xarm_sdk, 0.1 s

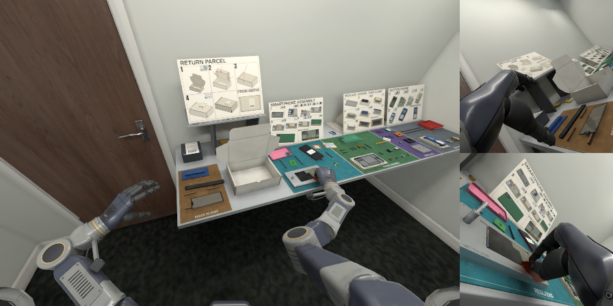R 673 -467 39, 66 -22 -72, 75 6 66, 0, tips 13 35 124, 18 44 123, 6 45 63, -10 43 56, -22 41 51. L 428 282 175, 64 -51 -57, -45 35 -82, 96, tips 15 12 123, 21 -106 124, 4 -106 125, -13 -107 122, -28 -104 102. Base. Head 0 40. Camera 118 0 663, 76 0 -65, 0 -100 0
right.set_servo_cartesian([673.0, -467.0, 39.2, 137.4, 11.8, 83.7])
right.set_gripper_position(0)
right.move_thumb(12.6, 35.4, 124.4)
right.move_index(18.0, 43.6, 122.7)
right.move_middle(6.3, 44.8, 62.8)
right.move_ring(-10.0, 43.0, 56.2)
right.move_little(-21.8, 41.4, 50.8)
left.set_servo_cartesian([428.3, 281.6, 175.4, -124.9, -0.1, -128.2])
left.set_gripper_position(850)
left.move_thumb(15.1, 12.0, 123.1)
left.move_index(21.1, -105.7, 124.2)
left.move_middle(4.0, -106.2, 125.3)
left.move_ring(-12.5, -106.9, 121.5)
left.move_little(-28.1, -104.4, 102.2)
base.move(0.0, 0.0, 0.0)
head.move(-0.1, 40.1)

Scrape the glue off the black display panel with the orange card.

right.set_servo_cartesian([668.1, -469.9, 38.5, 137.4, 11.8, 83.8])
right.set_gripper_position(5)
right.move_thumb(17.6, 55.4, 117.4)
right.move_index(21.0, 27.7, 114.7)
right.move_middle(6.3, 44.9, 62.7)
right.move_ring(-10.2, 42.4, 56.0)
right.move_little(-21.4, 41.4, 50.7)
left.set_servo_cartesian([428.8, 281.5, 175.2, -124.9, -0.1, -128.2])
base.move(0.1, -0.1, 0.0)
head.move(-0.1, 40.0)
